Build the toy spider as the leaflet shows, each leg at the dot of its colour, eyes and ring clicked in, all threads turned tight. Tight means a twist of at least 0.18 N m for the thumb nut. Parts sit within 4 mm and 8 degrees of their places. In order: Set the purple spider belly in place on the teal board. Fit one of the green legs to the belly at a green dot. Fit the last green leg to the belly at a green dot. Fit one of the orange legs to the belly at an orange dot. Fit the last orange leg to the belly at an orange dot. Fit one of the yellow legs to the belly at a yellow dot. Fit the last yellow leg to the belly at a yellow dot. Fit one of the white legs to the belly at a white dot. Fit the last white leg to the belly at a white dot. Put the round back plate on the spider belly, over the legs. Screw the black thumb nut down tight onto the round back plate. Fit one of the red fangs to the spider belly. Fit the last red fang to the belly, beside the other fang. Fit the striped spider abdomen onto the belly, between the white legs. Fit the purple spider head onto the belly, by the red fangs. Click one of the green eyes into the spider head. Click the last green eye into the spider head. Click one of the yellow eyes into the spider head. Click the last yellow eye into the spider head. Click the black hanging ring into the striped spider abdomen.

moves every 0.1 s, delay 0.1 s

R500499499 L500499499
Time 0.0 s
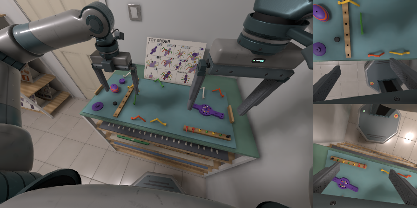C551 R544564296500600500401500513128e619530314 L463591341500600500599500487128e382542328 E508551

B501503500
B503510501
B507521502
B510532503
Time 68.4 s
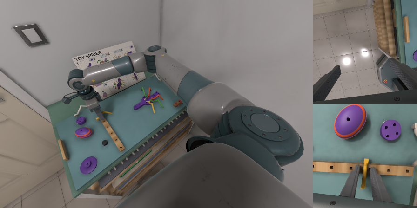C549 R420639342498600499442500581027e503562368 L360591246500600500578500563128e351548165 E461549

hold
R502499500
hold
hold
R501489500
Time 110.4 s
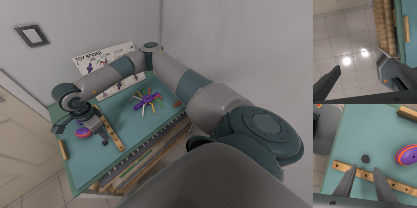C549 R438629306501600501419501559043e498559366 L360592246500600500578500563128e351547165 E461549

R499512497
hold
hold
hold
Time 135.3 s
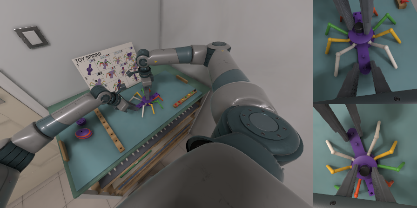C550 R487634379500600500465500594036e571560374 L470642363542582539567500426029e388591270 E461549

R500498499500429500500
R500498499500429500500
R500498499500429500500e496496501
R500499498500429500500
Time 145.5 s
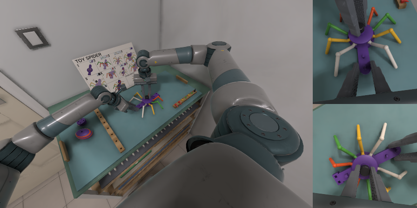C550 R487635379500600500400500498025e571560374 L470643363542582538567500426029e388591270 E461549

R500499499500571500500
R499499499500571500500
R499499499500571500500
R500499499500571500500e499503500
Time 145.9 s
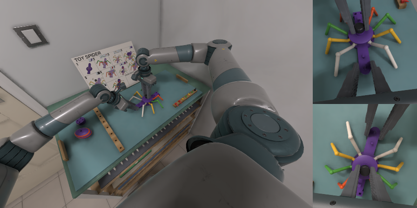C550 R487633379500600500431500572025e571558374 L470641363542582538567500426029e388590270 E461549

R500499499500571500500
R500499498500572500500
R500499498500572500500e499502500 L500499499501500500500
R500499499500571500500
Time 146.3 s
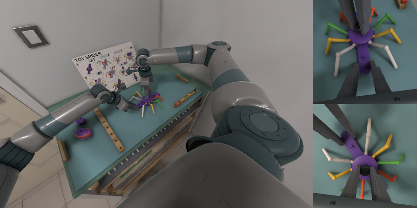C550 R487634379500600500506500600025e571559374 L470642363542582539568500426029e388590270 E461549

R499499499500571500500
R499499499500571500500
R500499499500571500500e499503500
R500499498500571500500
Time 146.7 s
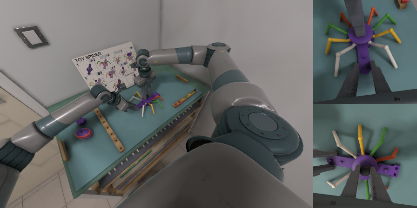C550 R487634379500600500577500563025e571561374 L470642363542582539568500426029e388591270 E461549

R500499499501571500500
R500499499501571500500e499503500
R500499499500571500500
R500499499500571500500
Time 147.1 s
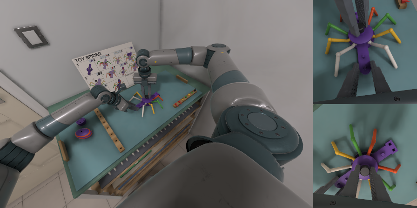C550 R487634379500600500599500487025e571562374 L470643363542582539568500426029e388591270 E461549

R500499499500571500500e497500501
R500499499500569500500
R500499499500559500500 L500499498
R501499499500545500500
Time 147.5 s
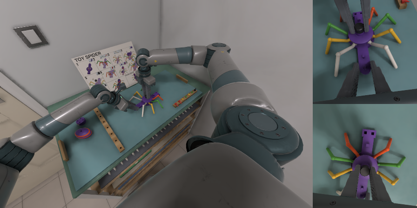C550 R486633379500600500559500419025e571561374 L470641363542582539568500426029e388590270 E461549

R501499499500527500500
hold
hold
hold
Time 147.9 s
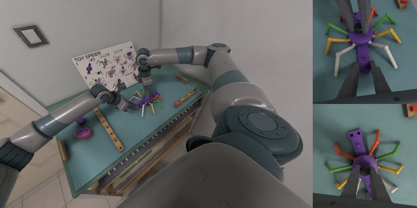C550 R487633379500600500531500405025e572561374 L470641363542582539568500426029e388590270 E461549

hold
R500499499500488499511
R500499499500473499500
R500499498500455500500
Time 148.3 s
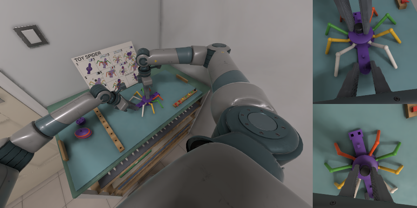C550 R487633379500600500536500407036e571561374 L470641363542582539568500426029e388590270 E461549

R500499498500441500500
R500498498500433500500e500498500
R500498499500430500500
R500499499500429500500
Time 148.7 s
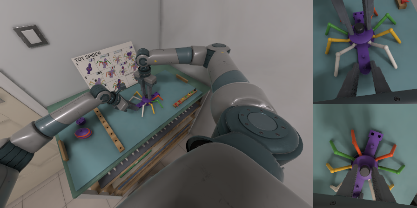C550 R487634379500600500586500449036e571562374 L470642363542582539568500426029e388591270 E461549

R500500498500429500500e498496501
R500499498500429500500
R500498499500429500500
R499498499500429501500
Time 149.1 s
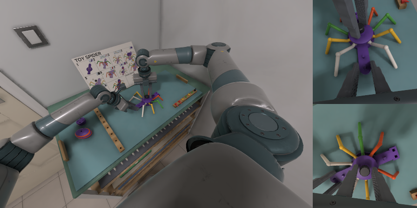C550 R487634379501600500596499528036e571560374 L470642363542582539568500426029e388590270 E461549

R500499499500429501500
R500499499500429500500e500498500
R500499499500429500500
R500499498500429500500
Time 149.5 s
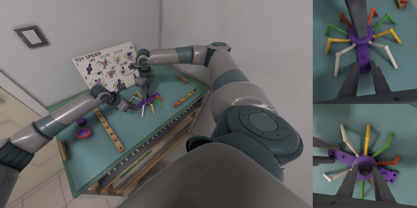C550 R487634379500600500545500590036e571561374 L470642363542582539568500426029e388591270 E461549

R500499498500429500500
R500499499500429500500e499496501
R500498499500429500500
R500498499500429500500
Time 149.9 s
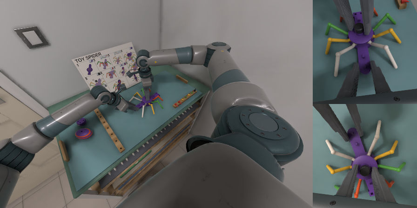C550 R487634379500600500465500594036e571560374 L470643363542582539568500426029e388591270 E461549

R500498499500429500500
R500499499500429500500
R500499499500429500500e496497501
R499499498500429500500
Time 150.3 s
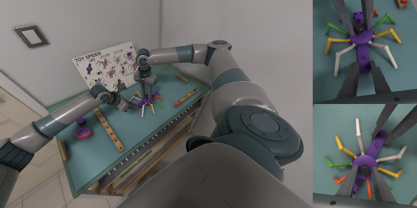C550 R487634379500600500407500538036e571558374 L470642363542582539568500426029e388590270 E461549

R499498498500429500500
R500498499500429500500
R500498499500429500500
R500499499500429500500e497496501
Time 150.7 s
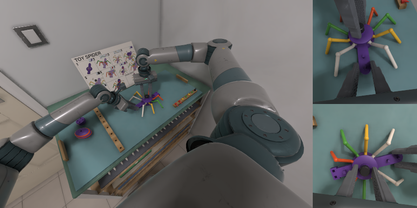C550 R487633379500600500409500458036e571557374 L470641363542582539568500426029e388590270 E461549

R500499499501431500500
R500499499501442500500
R500499498500456500500
R500499498500474500500
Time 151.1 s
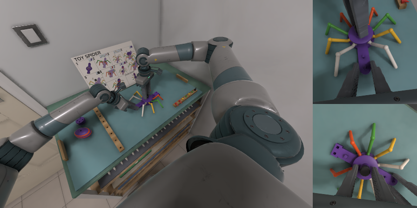C550 R487632379500600500462500407036e571555374 L470641363542582539568500426029e388590270 E461549

R500499499500487500500
hold
R500498499500499500464
hold
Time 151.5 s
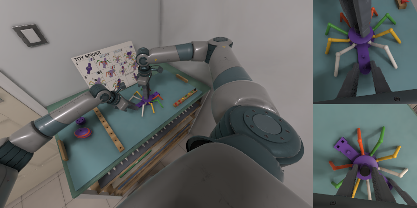C550 R487632379500600500479500402035e571555374 L470641363542582539568500426029e388590270 E461549

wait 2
R500499499500502500500
R500499499500513500500
R500499499500526500500
R500499499500544500500
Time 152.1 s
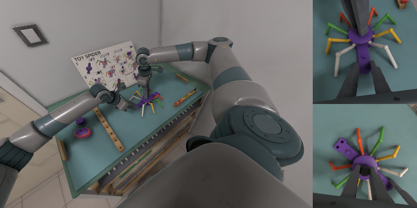C550 R487632379500600500475500403024e571556374 L470641363542582539568500426029e388590270 E461549

R500499499500558500500
R500499499500566500500e498502500
R500499499500570500500
R500499499500571500500
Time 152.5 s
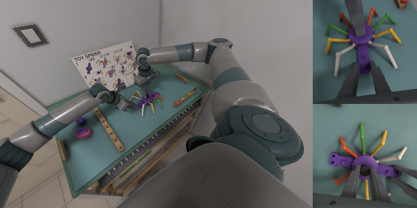C550 R487633379500600500426500433024e571557374 L470641363542582539568500426029e388590270 E461549

R500499498500571500500e496500501
R500499498500571500500
R500499498500571500500
R500499499500571500500
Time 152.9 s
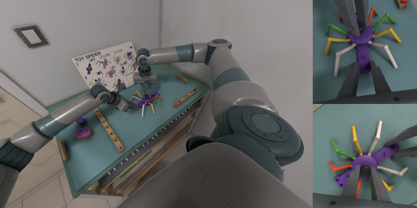C550 R487633379500600500400500509024e571557374 L470641363542582539568500426029e388590270 E461549

R500499499500571500500
R500499499500571500500
R500499499500571500500e498501500
R500499499500571500500
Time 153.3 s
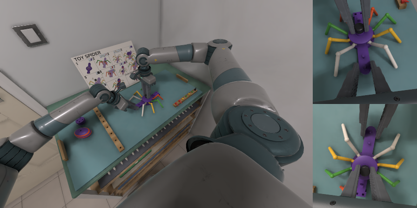C550 R487632379500600500439500579024e571558374 L470641363542582539568500426029e388590270 E461549

R500499499500569500500
R500499499500557500500
R500499499500493500500
L500499499
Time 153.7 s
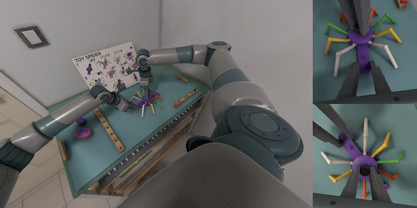C550 R487634379500600500511500599025e571560374 L470642363542582539567500426029e388591270 E461549

hold
hold
hold
R500499498500501500500
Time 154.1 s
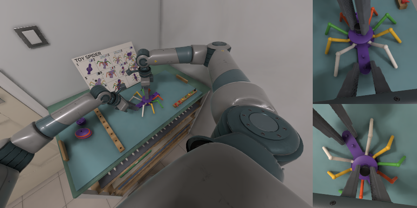C550 R487634379500600500489500599024e571560374 L470642363542582539568500427029e388591270 E461549

R500498498500505500500
R500498498501510500500
R500498498501513500500
R500498498500512500500
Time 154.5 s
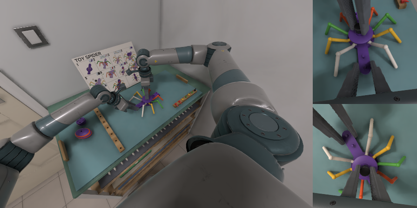C550 R487634379500600500493500600024e571560374 L470642363543582539567500426029e388591270 E461549

R499498498500510500500
hold
R499498499
hold
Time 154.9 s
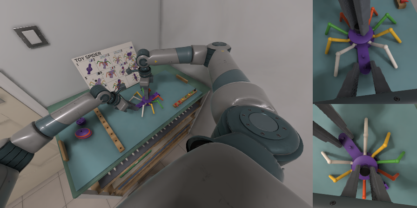C550 R487634378500600500504500600024e571560374 L470642363543582539567500426029e388591270 E461549

hold
R500498499500501500511
hold
hold
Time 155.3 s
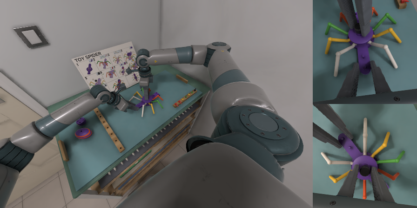C550 R487634379500600500505500600035e571560374 L470642363542582539567500426029e388591270 E461549

hold
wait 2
L500499499500500500521
R500499498
hold
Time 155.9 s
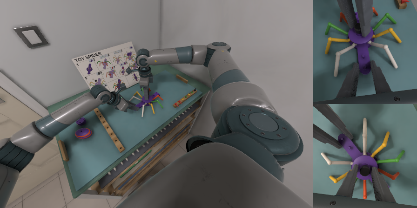C550 R487634379500600500505500600035e571560374 L470642363542582539568500426044e388591270 E461549

hold
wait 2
R500491499 L497494496
R501483498501501500500e499490501 L494488493
R508477497501504500500 L489479489
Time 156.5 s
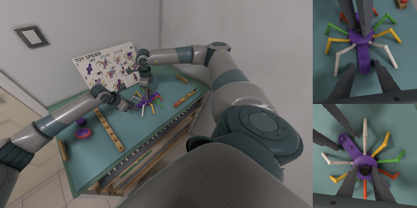C550 R487633378500600500505500600035e571560374 L470642363542582539568500426050e388590270 E461549

R517478495500508499487 L487472486
R532484492500515499500 L489467489
R546491488499521498500 L494466493
R557496486499526498500 L495461494
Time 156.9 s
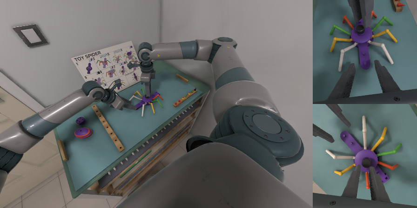C550 R492626378501600500513500599022e576555373 L466633359542582539568500426050e384586268 E461549

R564498484499529498500 L492455491499501501500e490470500
R566499483499531497500 L482460481498501502500
R566499483499531497500 L471470471497500503500
R561500484498529497500 L459485461496500505500
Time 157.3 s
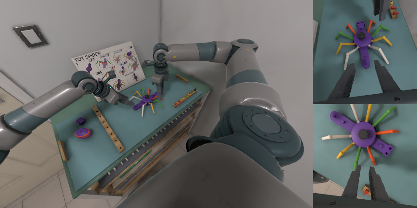C550 R511626373502600499544500590022e594555365 L463621356542583538567500426050e379578267 E461549

R554500486498525498500 L452493454494500506500
R543506488499520498500 L448499450494500506500
R532513491499515498500 L447500449493500506500
R520515494 L446501448493500507500e469488457
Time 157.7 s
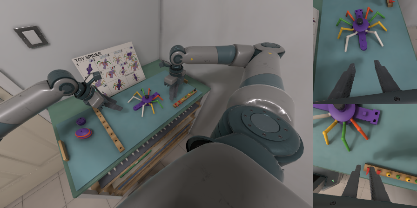C549 R530627369504600496569500572022e611555355 L448617343536587534568501426050e369573257 E461549

R510513497 L446501448493501507500e470485455
R504508498500501500500 L446502448493501507500
L446502448493500507500
L446501448493500507500
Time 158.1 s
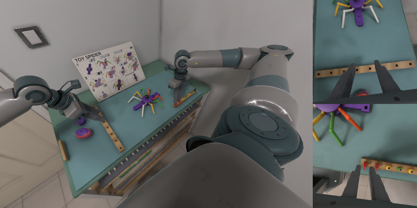C549 R535632368505600495574500567022e615555352 L430618326530591528567501426050e359569241 E461549

R500499499 L446501447493500507500
L446501447493500507500
L446501448494500507500
L446501448494500506500e487488449
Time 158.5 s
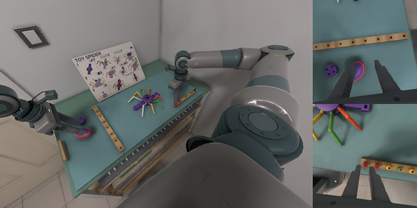C549 R536632368504600495575500567022e615555352 L413618309522595521568501426050e351566225 E461549

L446500448493500506500e489488449
L446500448493500507500e491487449
L447500448493500507500
L446501448494500507500
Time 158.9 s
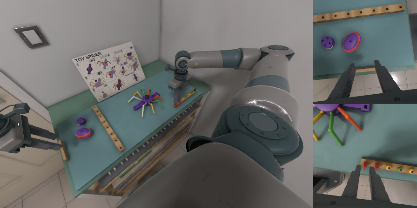C549 R536632368504600495575500567022e615555352 L395618293515598514568500426050e347562207 E461549

L446500448494500507500
L446500448493500507500
L448500450494500507500
L454500455494500506500
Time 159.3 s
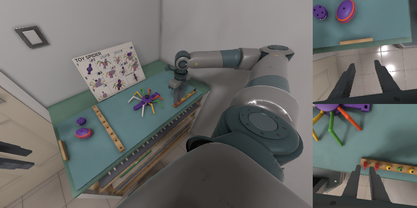C549 R536632368504600495575500567022e615555352 L377619276508599508567501426050e347559189 E461549

L461500462495500505500
L472499472496500504500
L481499481
L490499490
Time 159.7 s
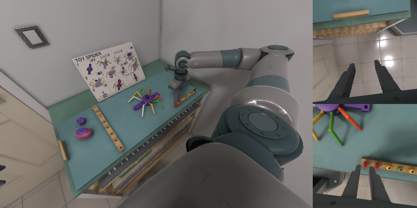C549 R536632368504600495575500567022e615555353 L363619263502600502567500426050e348558178 E461549

L496499495499500501500
hold
hold
hold
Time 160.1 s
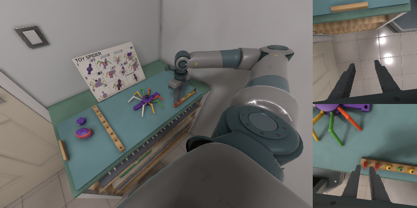C549 R536632368504600495575500567022e615555353 L360619260501600500567500426050e348558176 E461549

R500499499
hold
L501500500
hold
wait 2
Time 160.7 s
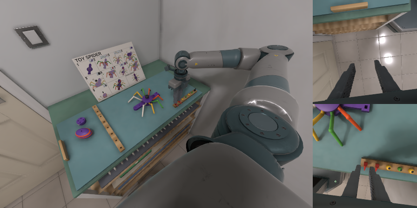C549 R536632368504600495575500567022e615555353 L360619260500600500567500426050e348558176 E461549

R500507499500501500500
R500514500500502500500
R501520500
R501520500
R500516499
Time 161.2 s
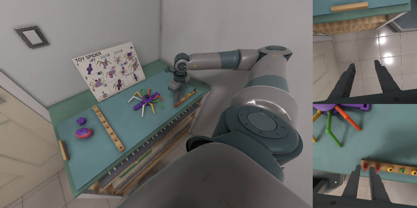C549 R536636368504600495576500565022e615556353 L360619260500600500567500426050e348558176 E461549

R500511499
hold
hold
hold
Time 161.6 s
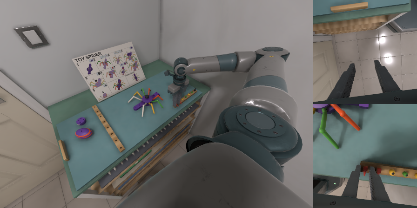C549 R536641368504600495576500565022e614557353 L360619260500600500567500426050e348558176 E461549

R501499499500500500478
hold
hold
hold
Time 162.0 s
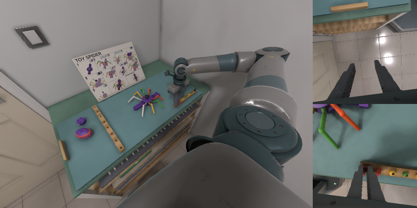C549 R536641368504600495576500565010e614557353 L360619260500600500567500426050e348558176 E461549

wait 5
R501500499
hold
hold
R501490499
R501479499
R499464500500497500500
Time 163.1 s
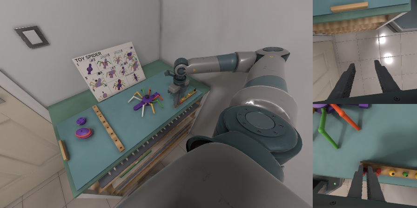C549 R536640368504600495576500565010e615557353 L360619260500600500567500426050e348558176 E461549

R495455504501493500500
R487458511501482500500
R479468519501471501500
R471481527500458501500e470497523
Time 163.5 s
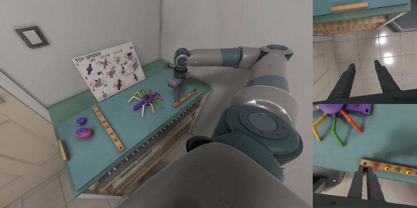C549 R534628370504600496570500571010e614555354 L360619260500600500567500426050e348558176 E461549

R465491533501450502500e465497525
R462496536501445502500 Le500498501
R461499537501443503500
R461499536501442503500
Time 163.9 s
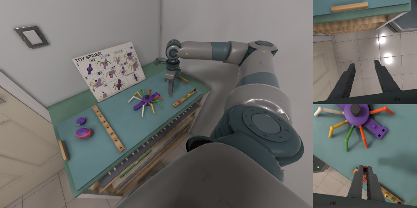C549 R523623380504600498525501597010e604554361 L360619260500600500567500426050e348558176 E461549

R461501535501443503500
R464506531500448503500
R470515527500456502500
R478525520500467501500
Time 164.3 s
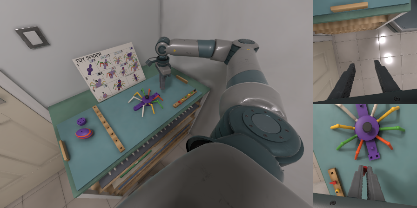C549 R510625392501600500461501592010e591555368 L360620260500600500567500426050e348558176 E461549

R485532514501477501500 L501499499
R492530507501487501500
R497523502
R500512500
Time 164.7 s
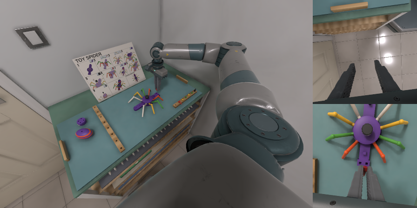C549 R504634397500600500434500575010e585559370 L361620260500600500567500426050e348558176 E461549

hold
hold
R501500499
hold
hold
